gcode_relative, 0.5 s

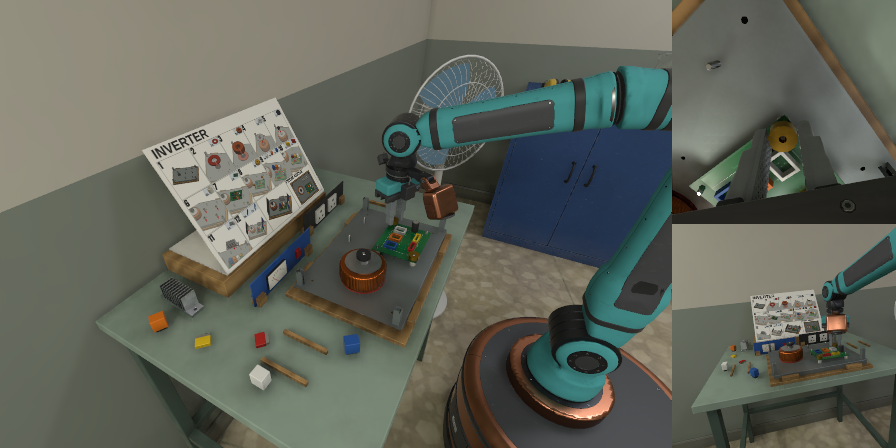R 525 227 889, 0 1 -100, -10 -99 -1, 25. Base. Camera 77 818 1385, 62 -53 -58, -66 -75 -1

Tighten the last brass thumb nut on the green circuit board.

G91 G1 X0.1 Y0.2 Z-0.2 A0.0 B0.0 C-49.5 S15.5
